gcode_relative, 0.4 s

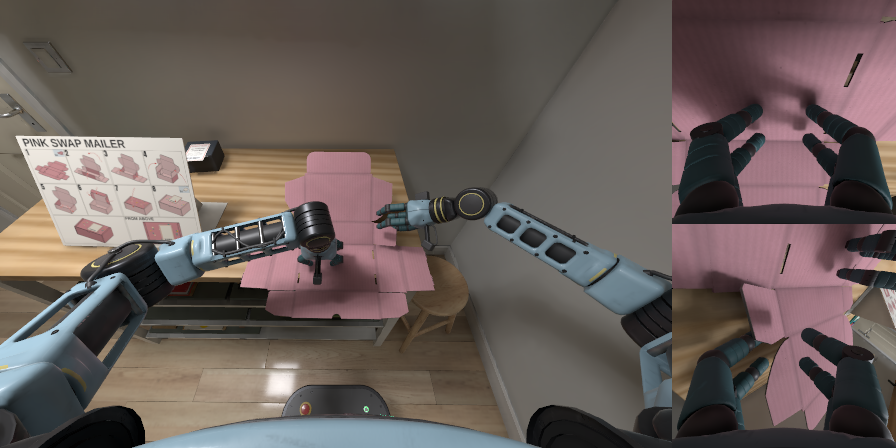R 534 -143 77, 35 67 -65, -31 74 60, 36, tips 19 -26 132, 19 26 131, -19 25 131, -19 -26 131. L 453 38 24, 30 0 -96, 1 100 0, 44, tips 19 30 131, 19 -30 131, -19 -30 131, -19 30 131. Base. Head 0 50. Camera 126 -2 548, 64 0 -76, 0 -100 0

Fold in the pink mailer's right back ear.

T1 G91 G1 X-12.3 Y45.9 Z6.4 A-7.9 B-5.2 C-4.3 S34.6
T2 G91 G1 X0.0 Y0.0 Z0.0 A0.0 B0.0 C0.0 S42.9
